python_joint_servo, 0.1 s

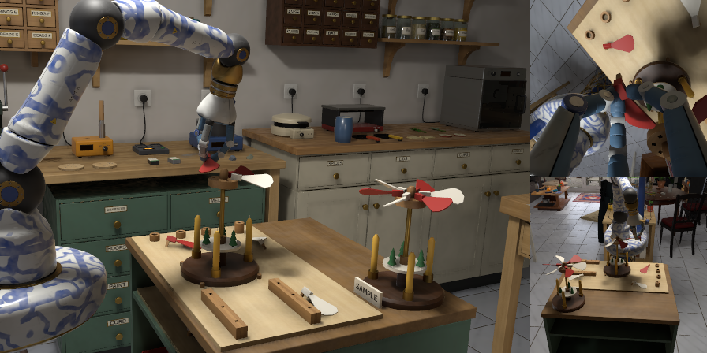R joints 10 22 26 84 5 82 84, 486 129 254, -17 21 -96, 32 -91 -25, 3, tips 0 -6 146, 14 9 146, -6 2 145. Torso joints 539. Base. Camera 0 -1167 519, 43 87 -22, 90 -44 4
arm.servo_j([0.171, 0.384, 0.455, 1.468, 0.079, 1.435, 1.469])
arm.gripper.move(0.003)
arm.move_thumb(0.000, -0.006, 0.146)
arm.move_index(0.014, 0.009, 0.146)
arm.move_middle(-0.006, 0.002, 0.145)
torso.move(0.539)
base.move(0.000, 0.000, 0.000)

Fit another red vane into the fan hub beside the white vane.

arm.servo_j([0.251, 0.254, 0.435, 1.520, 0.073, 1.493, 1.351])
arm.gripper.move(0.015)
arm.move_thumb(0.000, 0.014, 0.133)
arm.move_index(-0.010, -0.006, 0.129)
arm.move_middle(0.018, -0.011, 0.126)
